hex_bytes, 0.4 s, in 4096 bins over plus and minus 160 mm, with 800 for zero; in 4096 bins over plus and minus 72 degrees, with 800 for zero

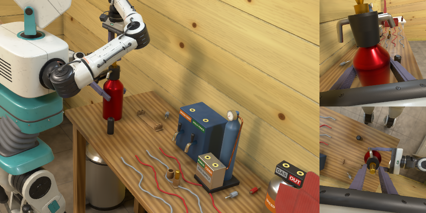R -128 822 1883, 0 100 0, -72 0 70, 38. L -116 1006 1873, 73 34 -59, -63 0 -78, 91. Base. Camera 1131, 4 49 87, 100 -9 0

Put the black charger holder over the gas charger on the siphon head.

80080175A800800800B49800800800800800800696800800800
